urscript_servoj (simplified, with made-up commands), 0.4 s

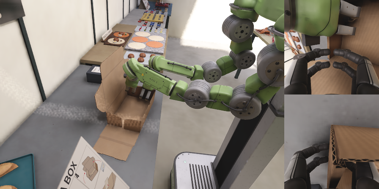R joints -6 -29 72 60 34 -109 -43, 504 -162 10, 23 0 -97, 10 99 2, 7, tips 18 -12 130, 18 11 131, -18 9 130, -18 -15 130. L joints -21 12 56 34 66 -100 -45, 572 -149 105, 6 -64 -77, 17 77 -62, 6, tips 19 11 130, 18 -11 130, -18 -11 130, -18 11 130. Torso joints 659. Base. Camera 471 764 697, 4 -81 -58, -99 -9 7
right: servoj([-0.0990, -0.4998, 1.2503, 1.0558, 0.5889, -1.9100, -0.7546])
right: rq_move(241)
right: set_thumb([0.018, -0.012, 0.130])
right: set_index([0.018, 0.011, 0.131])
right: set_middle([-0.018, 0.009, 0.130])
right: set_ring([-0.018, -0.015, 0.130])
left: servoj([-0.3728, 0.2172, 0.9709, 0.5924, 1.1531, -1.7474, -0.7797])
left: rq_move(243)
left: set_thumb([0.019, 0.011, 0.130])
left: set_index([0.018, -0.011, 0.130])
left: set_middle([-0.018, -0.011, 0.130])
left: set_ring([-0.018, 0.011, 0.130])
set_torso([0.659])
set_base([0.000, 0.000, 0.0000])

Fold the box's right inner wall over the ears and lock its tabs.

right: servoj([-0.1138, -0.4879, 1.2518, 1.0439, 0.5693, -1.9236, -0.7382])
right: rq_move(239)
right: set_thumb([0.018, -0.013, 0.131])
right: set_index([0.018, 0.012, 0.131])
right: set_middle([-0.018, 0.011, 0.130])
right: set_ring([-0.018, -0.018, 0.131])
left: servoj([-0.3308, 0.1500, 1.0747, 0.6107, 1.1647, -1.8813, -0.7174])
left: rq_move(247)
left: set_thumb([0.019, 0.010, 0.131])
left: set_ring([-0.018, 0.010, 0.130])
